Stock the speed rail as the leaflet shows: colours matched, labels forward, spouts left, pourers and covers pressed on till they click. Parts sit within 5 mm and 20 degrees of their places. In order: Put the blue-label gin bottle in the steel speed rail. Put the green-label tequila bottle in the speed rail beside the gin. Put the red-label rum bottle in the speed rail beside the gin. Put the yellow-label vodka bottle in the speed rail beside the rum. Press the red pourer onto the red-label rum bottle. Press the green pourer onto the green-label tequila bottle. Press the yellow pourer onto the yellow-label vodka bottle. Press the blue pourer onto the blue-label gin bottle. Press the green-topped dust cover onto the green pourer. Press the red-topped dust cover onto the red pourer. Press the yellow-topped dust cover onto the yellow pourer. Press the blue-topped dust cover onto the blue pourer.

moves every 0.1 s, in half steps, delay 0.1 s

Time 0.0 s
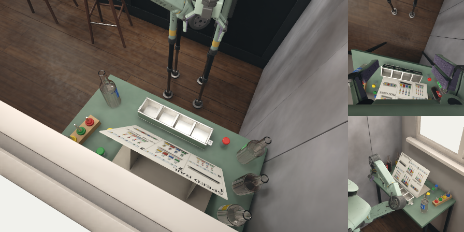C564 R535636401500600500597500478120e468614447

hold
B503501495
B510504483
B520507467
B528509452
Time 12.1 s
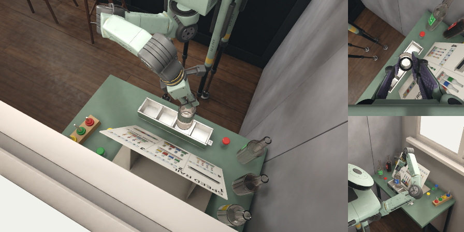C564 R523645335542590507517500401027e453627401

R497508501
R497522503
R497534501
R499540502
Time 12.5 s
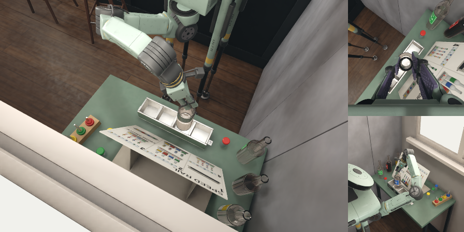C564 R522651335542590507517500401027e451629401

R499546502
R498550499
R500538500
R499522502
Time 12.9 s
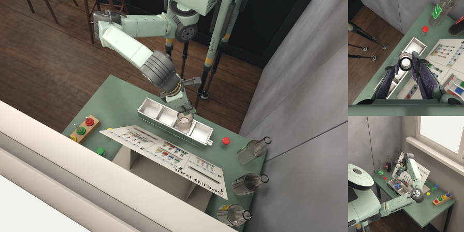C564 R522661335542590507517500401027e449634402

R499506502
hold
hold
R500496500
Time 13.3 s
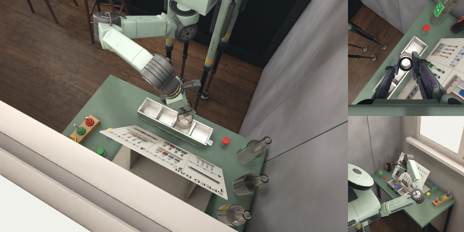C564 R522662335542590507517500401027e448635402

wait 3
R499500502500500500512
hold
R500500500
hold
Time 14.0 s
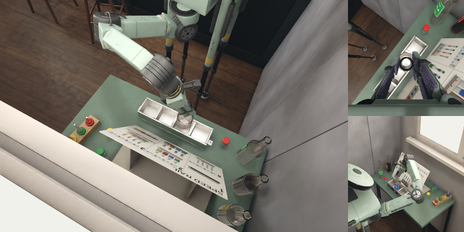C564 R522662336542591507517500401036e448635402

hold
hold
R497494501500500500516
R492476499
R491458496
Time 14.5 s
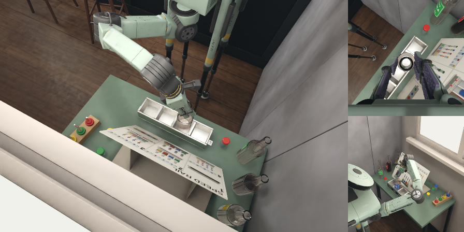C564 R522662336542590507517500401041e448635402

R501446492500502500500
R520442483499508502500
R549440471499514502500
R575442462500518500500e555474447
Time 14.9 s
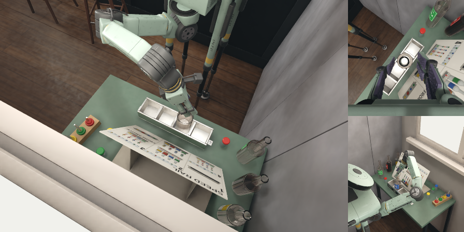C564 R523651333542591506514500401056e452630400

R590452454500522500500e560496432
R597466450500526500500e566498433
R606480450499530497500e570500432
R608494451499528497500e570510439
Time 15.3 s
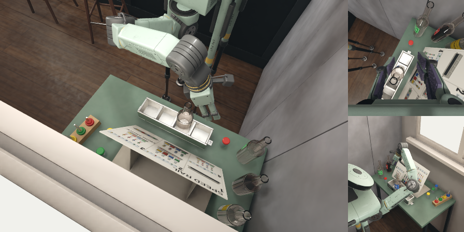C564 R545640323542591499495501400056e469626383

R607502452498524499500e575510441
R611510454498522499500e579506449
R608516455498518499500e582514450
R598520459498514499500e579514458
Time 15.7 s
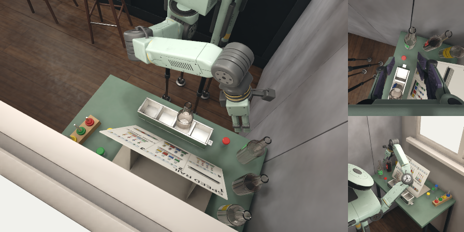C564 R565640314542591492480501402056e482627374

R580526467497512501500e565510471
R553522477497508501500e542506483
R529516488
R509512493
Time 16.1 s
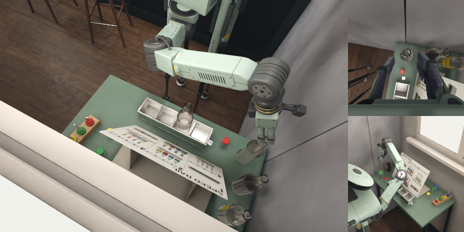C564 R583644307540591489472500404056e498629367

hold
hold
hold
R503524497
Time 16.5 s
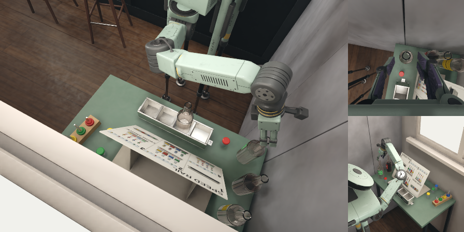C564 R584646306540591488471500404056e498630366

R509548493
R515564491
R518568493
R517556496
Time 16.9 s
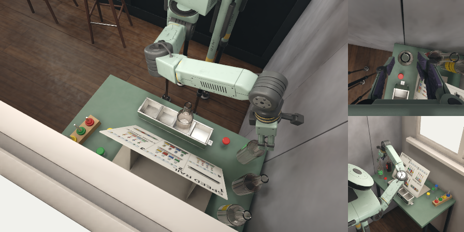C564 R587656305540591488471500404056e497636364

R512536498500500500460
R507518499500500500460
R503506499500502500460
R500502500500500500460
